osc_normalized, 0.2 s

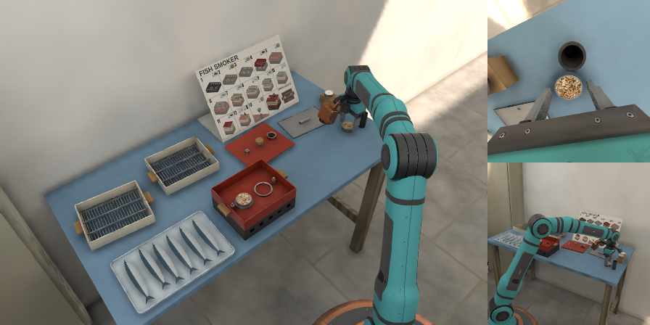R 802 -295 831, 0 0 -100, -99 -14 0, 66. Base. Camera -237 556 1933, 65 -24 -72, -38 -92 -3

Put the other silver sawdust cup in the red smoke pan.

[-0.001, 0.000, -0.012, 0.000, 0.000, 0.000, -0.21, 0.000, 0.000, 0.000]
